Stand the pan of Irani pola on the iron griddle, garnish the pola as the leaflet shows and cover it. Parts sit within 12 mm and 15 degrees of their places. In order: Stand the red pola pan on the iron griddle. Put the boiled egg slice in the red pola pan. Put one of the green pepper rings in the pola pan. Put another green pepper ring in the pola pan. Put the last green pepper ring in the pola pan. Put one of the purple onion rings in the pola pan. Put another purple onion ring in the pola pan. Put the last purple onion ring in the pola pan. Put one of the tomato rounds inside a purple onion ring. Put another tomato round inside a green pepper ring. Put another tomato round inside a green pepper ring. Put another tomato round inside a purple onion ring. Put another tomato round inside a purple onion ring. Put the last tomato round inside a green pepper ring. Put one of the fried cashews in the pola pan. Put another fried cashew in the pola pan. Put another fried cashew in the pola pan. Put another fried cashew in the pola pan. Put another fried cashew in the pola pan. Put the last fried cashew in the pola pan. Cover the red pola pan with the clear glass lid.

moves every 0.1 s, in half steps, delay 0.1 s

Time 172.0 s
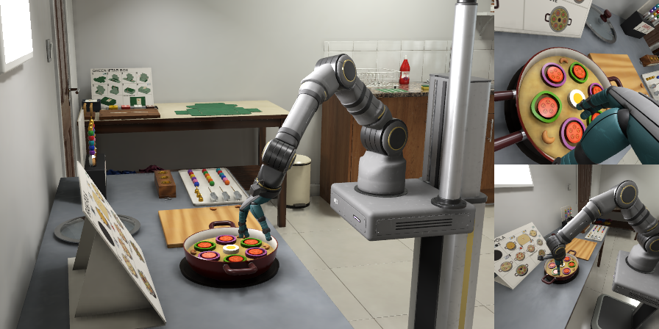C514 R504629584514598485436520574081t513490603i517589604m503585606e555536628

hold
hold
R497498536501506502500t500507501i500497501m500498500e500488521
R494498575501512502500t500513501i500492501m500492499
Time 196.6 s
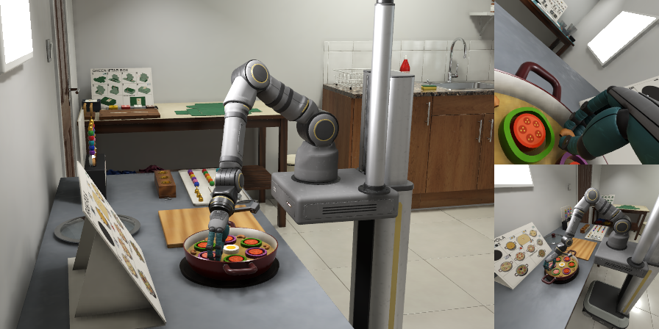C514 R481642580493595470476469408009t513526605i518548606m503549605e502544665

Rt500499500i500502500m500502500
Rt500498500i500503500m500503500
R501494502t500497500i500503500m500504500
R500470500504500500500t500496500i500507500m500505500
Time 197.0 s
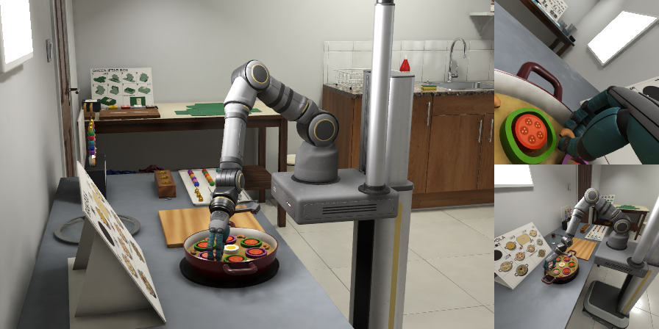C514 R482642580493595470476469408013t513525605i518550606m503550605e502544665

R499442503512500498500t500499500i499506499
R497430515524500493500
R494436533534500492500i500501499
R491450553541500491500
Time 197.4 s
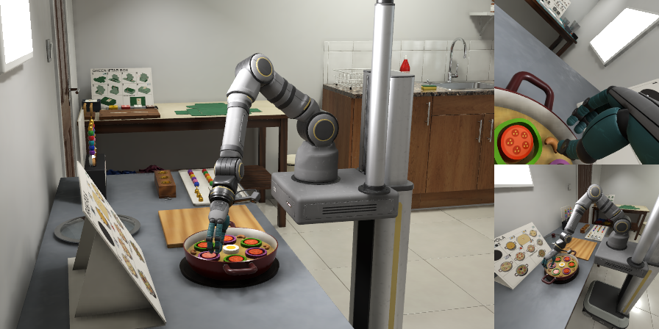C514 R482633581495598479476479405021t513522605i518556605m503555605e506537670

R489466566542500490500
R489478573544500489500
R490486575544500489500
R491488569540500489500
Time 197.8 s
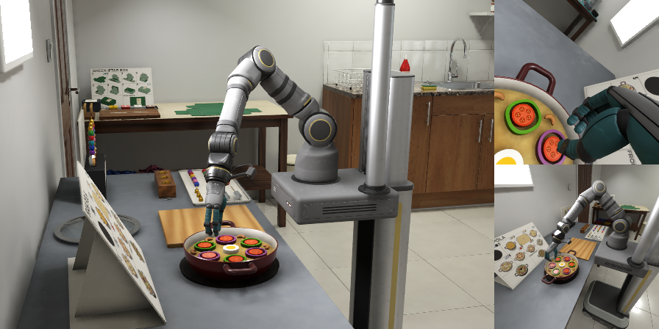C514 R480627594501600506475506403020t513523605i518556605m503555605e507534678

R492490560534500490500
R494494538521500493500
R496498518
hold
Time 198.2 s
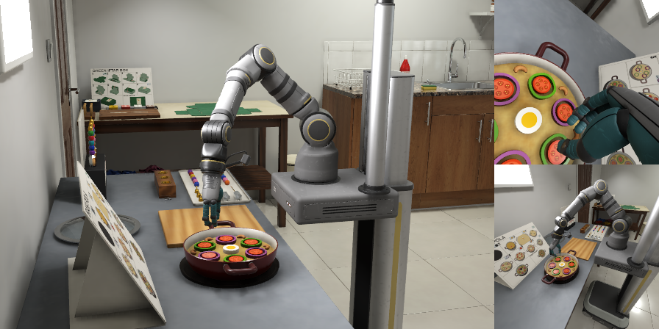C514 R479625604506597524476525406020t513523605i518556605m503555605e507534680

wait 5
R500500500
hold
hold
hold
R473500522498510501500t500495500i500505500m500506500
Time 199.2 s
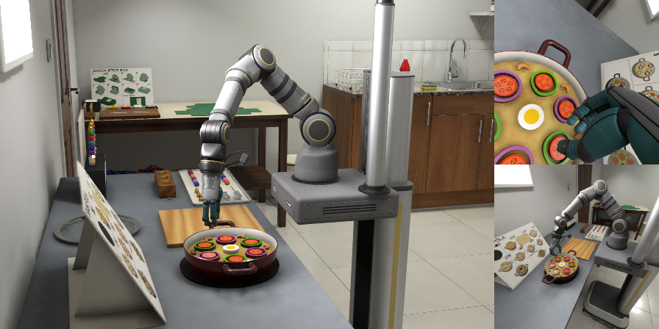C514 R479626604507597525476525406020t513523605i518556605m503555605e507534680

R446502542495520503500t500489500i500511500m500511500
R419502560493532504500t500484500i500516500m501516500
R408502569490536503500t500486500i500514500m501514500
R401502573491538505500
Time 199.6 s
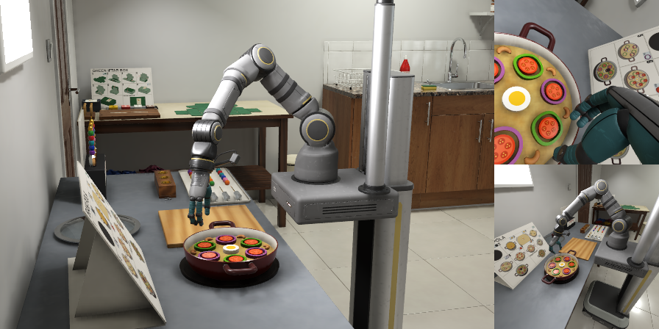C514 R467626612509598520460521411048t513509605i518570605m504570605e507534684

R400504575490538506500m500504500
R402504574491540508500
R402504574491540508500
R402502574492540507500
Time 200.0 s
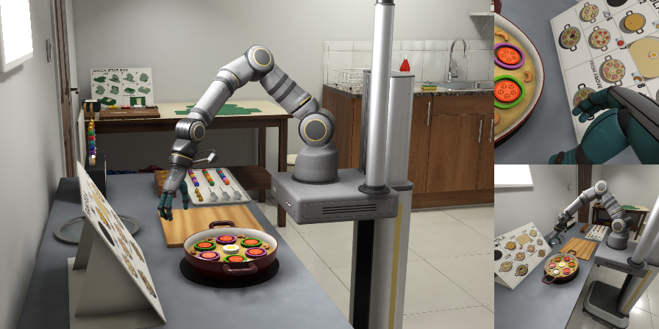C514 R449627626509599511438514422056t512505605i518574605m504574605e506535690

R402502574492540507500
R402502574493540508500
R401502573494538510500e484522512
R401504573494538510500
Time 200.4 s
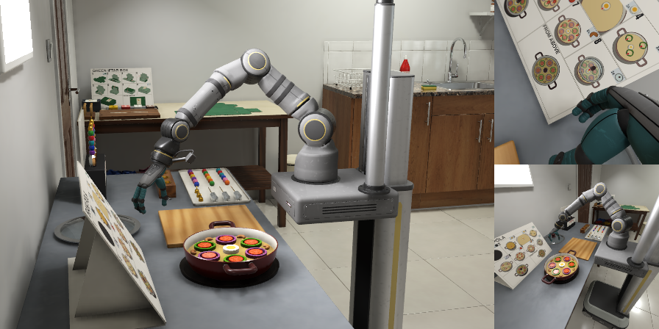C514 R431627639506600505421508440056t512505605i518574605m504574605e503538692

R402504574494540510500
R404504573495540512500
R403504572495540512500
R403504572495540512500
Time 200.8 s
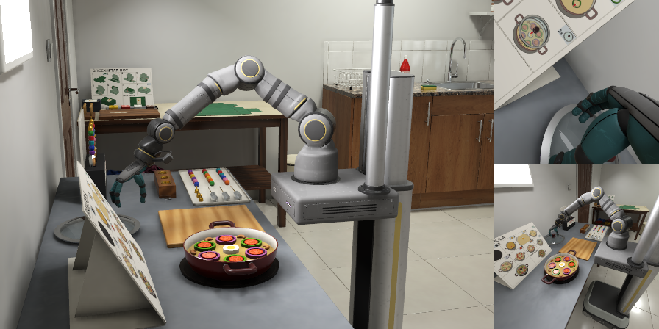C514 R413628652501600500408501461056t512505605i518574605m504574605e499544692

R403508572497540511500
R406516570498538513500
R414528563500536512500
R434538547500532512500
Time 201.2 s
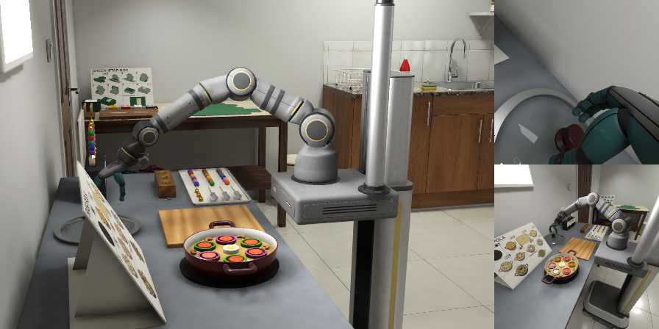C514 R396631665495600499401494484056t512505605i518574605m504574605e493553689

R460542527500524509500
R481530511501514506500
hold
hold
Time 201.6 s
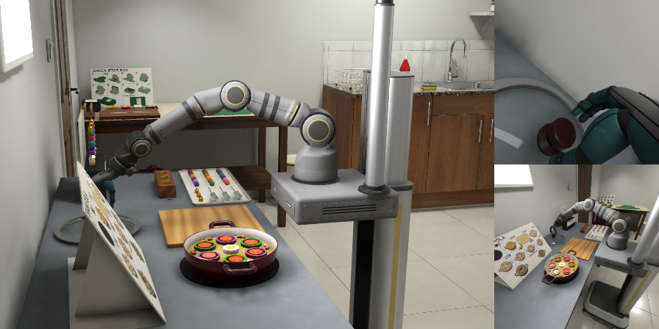C514 R390637668491600500401491495056t512505605i518574605m504574605e491559685

hold
hold
hold
R496514500498500501500
R493526499
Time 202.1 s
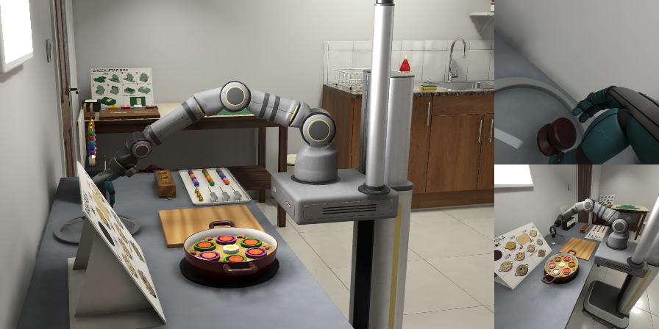C514 R390637668490600500401490496056t512505605i518574605m504574605e490559684

R493538499
R496536500
R500526500
R501510502500502500500
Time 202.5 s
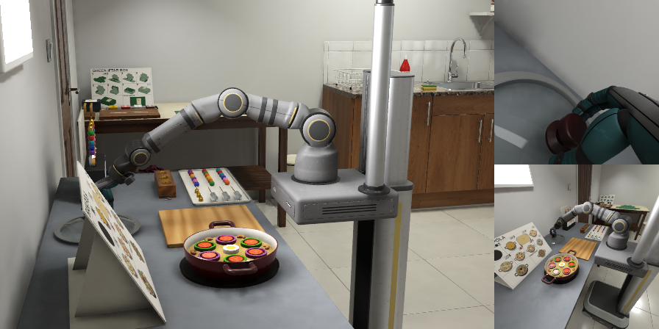C514 R389644668490600500401490496056t512505605i518574605m504574605e489564684

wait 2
R500500500
Rt500501500i499496500m500497500
Rt500503500i499494500m500495500
R500498500500498500500m500495500
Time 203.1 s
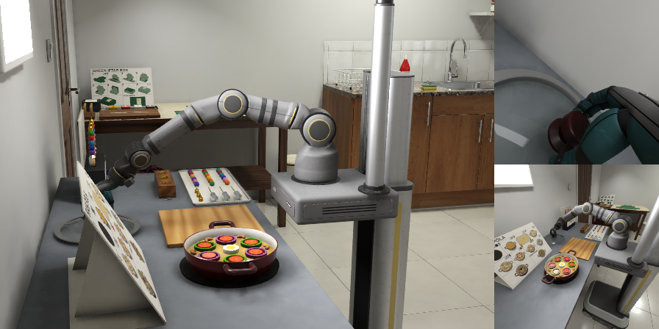C514 R389644668490600500401490497055t512505605i518572605m504573605e489564684

Rt500503500i500495500m500495500
R498498501t500503500i500495500m500495500
Rt500503500i500495500m500495500
Rt500503500i500495500m500495500
